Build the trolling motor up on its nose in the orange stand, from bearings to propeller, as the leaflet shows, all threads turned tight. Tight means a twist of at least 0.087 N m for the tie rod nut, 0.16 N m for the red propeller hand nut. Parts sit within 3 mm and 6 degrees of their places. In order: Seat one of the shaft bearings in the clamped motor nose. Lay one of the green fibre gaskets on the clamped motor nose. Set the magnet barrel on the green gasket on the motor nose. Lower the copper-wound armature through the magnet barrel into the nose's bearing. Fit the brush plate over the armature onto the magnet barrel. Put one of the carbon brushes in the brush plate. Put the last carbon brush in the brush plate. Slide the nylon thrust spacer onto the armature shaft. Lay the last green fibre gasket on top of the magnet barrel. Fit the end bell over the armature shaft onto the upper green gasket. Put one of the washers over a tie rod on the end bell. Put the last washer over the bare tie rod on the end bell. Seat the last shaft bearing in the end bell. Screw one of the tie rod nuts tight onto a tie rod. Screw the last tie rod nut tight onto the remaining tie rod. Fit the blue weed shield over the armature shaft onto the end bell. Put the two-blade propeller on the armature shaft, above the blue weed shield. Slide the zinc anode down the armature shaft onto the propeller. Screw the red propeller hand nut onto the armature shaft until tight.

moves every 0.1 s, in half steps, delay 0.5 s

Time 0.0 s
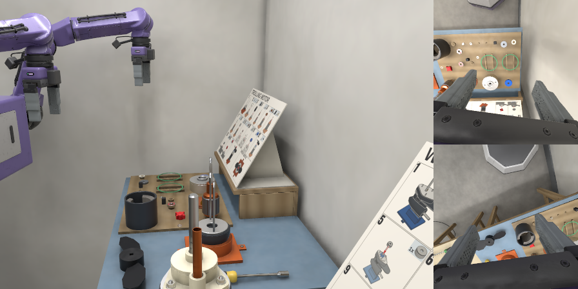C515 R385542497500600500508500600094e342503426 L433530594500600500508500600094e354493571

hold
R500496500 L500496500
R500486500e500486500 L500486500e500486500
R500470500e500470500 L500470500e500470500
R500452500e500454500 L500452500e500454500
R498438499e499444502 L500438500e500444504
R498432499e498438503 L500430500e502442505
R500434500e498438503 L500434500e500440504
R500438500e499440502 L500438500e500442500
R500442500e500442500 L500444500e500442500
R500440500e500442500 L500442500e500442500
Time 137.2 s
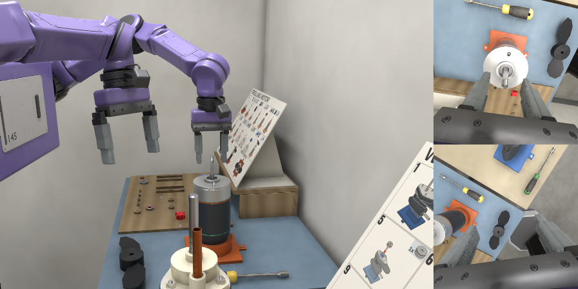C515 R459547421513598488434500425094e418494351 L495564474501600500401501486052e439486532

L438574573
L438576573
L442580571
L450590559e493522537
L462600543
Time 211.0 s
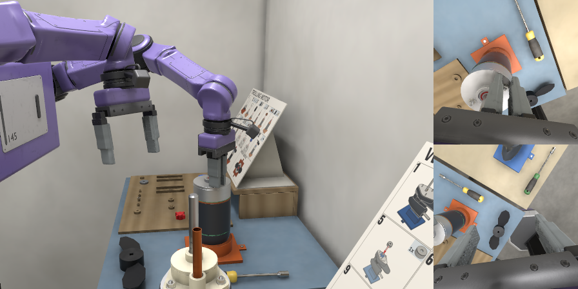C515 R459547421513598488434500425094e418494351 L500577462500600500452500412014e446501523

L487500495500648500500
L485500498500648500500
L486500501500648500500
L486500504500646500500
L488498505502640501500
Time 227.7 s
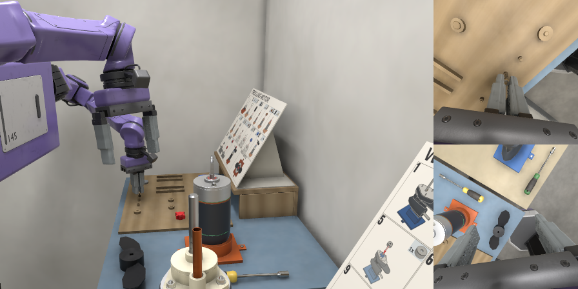C515 R459547421513598488434500425094e418494351 L433618549501600500422501438009e370532595

hold
hold
L508490491500496500500
L519480479500492500500
L539462455500486500500
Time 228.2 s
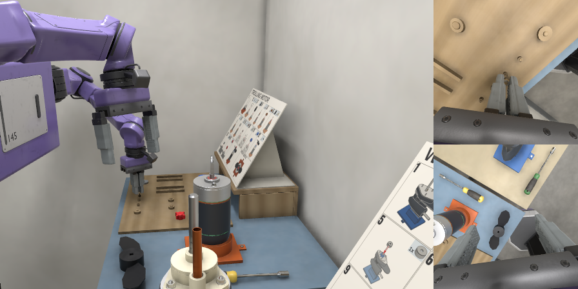C515 R459547421513598488434500425094e418494351 L433618548501600500422501438009e372528595

L556448437500480500500
L571434423500474500500
L577428417500470500500
L579424413500468500500
L580424412500468500500e622470468
L581422410498468499500e619474457
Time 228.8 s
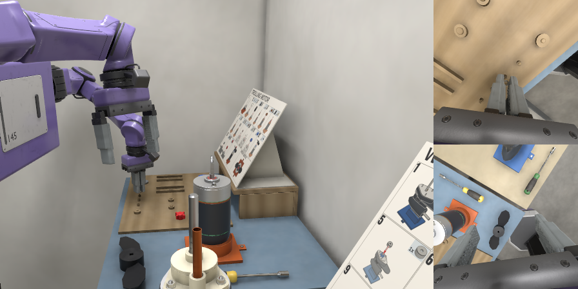C515 R459547421513598488434500425094e418494351 L435616546501600500424501435009e376528595

L581422410498468499500e610472452
L579422409498468499500
L579424409498468499500
L581422410500470500500
L581422410500470500500
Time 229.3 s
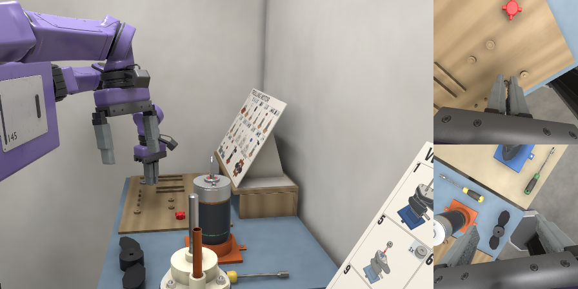C515 R459547421513598488434500425094e418494351 L450602530500600501438501422009e399523592

L581422410500470500500
L581424410498468499500
L581426410498468499500
L582432408498468499500
L582458408501468498500
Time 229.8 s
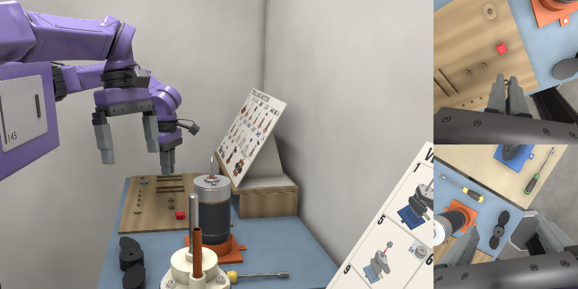C515 R459547421513598488434500425094e418494351 L467586511500600501458501409009e423515578

L581486410501468498500
L565512426501474498500
L548520447499482497500
L528518470
L515512486
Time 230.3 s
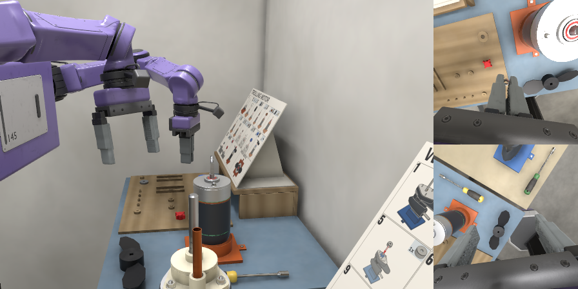C515 R459547421513598488434500425094e418494351 L483571493499600501478500402009e438509560

L505506496498498499500
hold
hold
L500500500
hold
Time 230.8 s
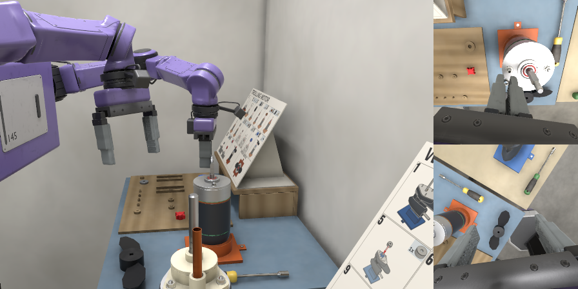C515 R460547421513598488434500425094e418494351 L493572481500600501492501400009e444511548

hold
L504504500
L510510499
L510514499
L508516498
L505514498
L503512499
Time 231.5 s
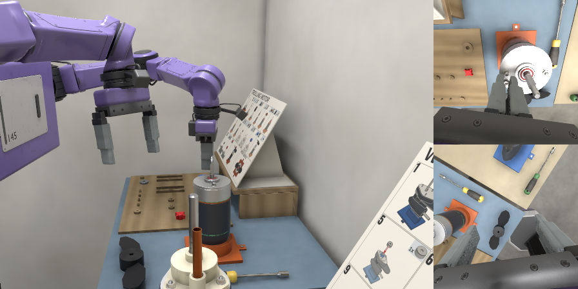C515 R459547421513598488434500425094e418494351 L494573481500600500493500400009e444511548

L500508500
hold
hold
hold
L500502500502544501500
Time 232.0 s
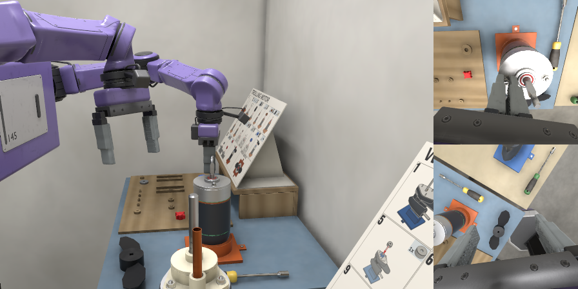C515 R459547421513598488434500425094e418494351 L496575481500600500493500400009e445512547

L500502500502590501500
L500502500502630501500
L500502500500646500500
L500502500500650500500
L498502499500650500500e500496500
L499502497500652500500
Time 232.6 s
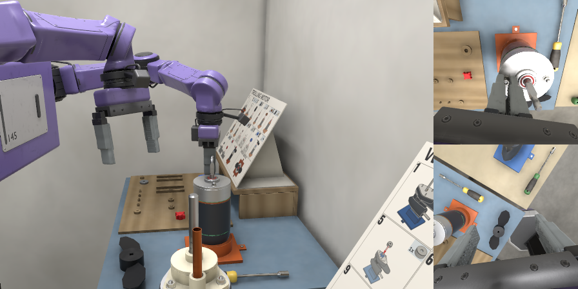C515 R459547421513598488434500425094e418494351 L496576481500600501490501401009e445513547

L499502497502652501500
L499502497501652503500
L499502497501652503500
L497500498499652502500
L497500498499644502500
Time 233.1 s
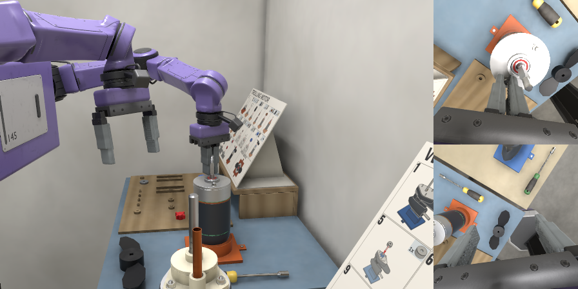C515 R459547421513598488434500425094e418494351 L496576481501600501410501457009e444510546

L497500498500606500500
L497500498500562500500
hold
hold
hold
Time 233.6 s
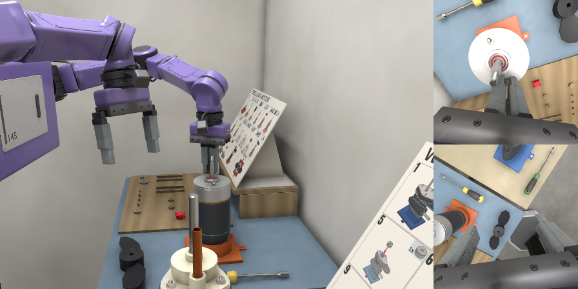C515 R459547421513598488434500425094e418494351 L496576481501600500417501555009e444508546

hold
L497500498499500502510
L497500498499500502505
hold
hold
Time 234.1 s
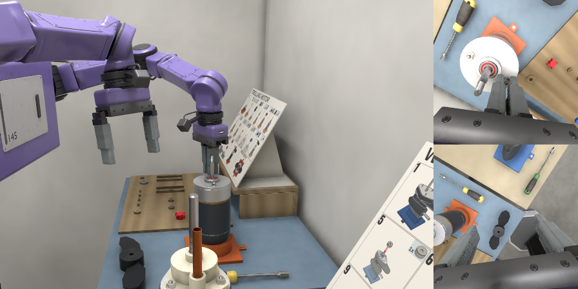C515 R460547421513598488434500425094e418494351 L496576481501600500443501582009e444507546

L502500501502490501500
L503500504502452501500
L503500506502408501500
L502500508500372500500
L501500510500354500500
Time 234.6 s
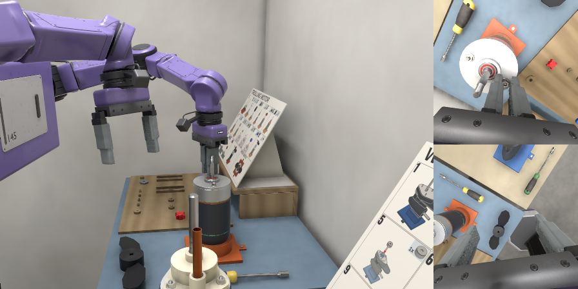C515 R459547421513598488434500425094e418494351 L496576480501600499443501582014e444507546

L497502510500348500500
L492506509500344500500
L490508506500344500500e498522515
L487508502500344500500
L489504496500346500500
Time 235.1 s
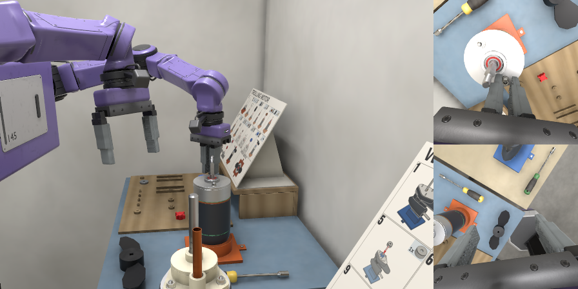C515 R459547421513598488434500425094e418494351 L496576481500600500412500547014e444507546

L490502494500352500500
L494500494500392500500
L496502495500444500494
L500500500500518500500
L504500505500580500500
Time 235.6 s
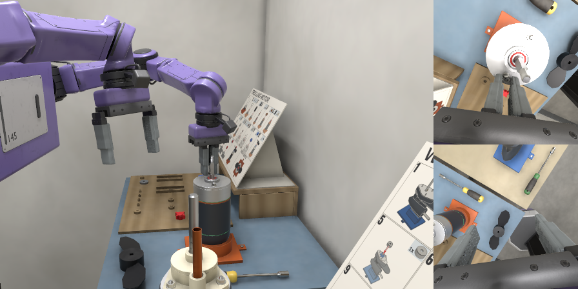C515 R459547421513598488434500425094e418494351 L494577482500600500421500439014e444511548

L508500507500620500500
L509500508500640500497
L511500504500644500506
L512500502500646500500
L512500500500648500500
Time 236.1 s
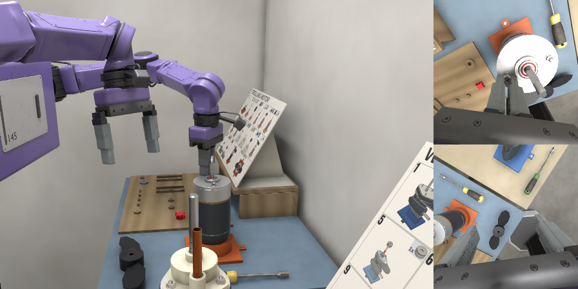C515 R459547421513598488434500425094e418494351 L494578482500600500449500414010e444512549

L513500498500648500500
L512500495500648500500
L510500494500640500500
L506498494500604500500
L502498497500552500510
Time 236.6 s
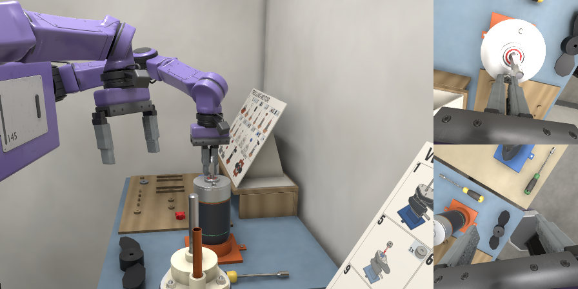C515 R459547421513598488434500425094e418494351 L496578483500600500401500489010e444510548

L497498501500480500505
L494498503500420500500e499512511
L491500504500380500500
L488500505498360499500
L488502505500354500500
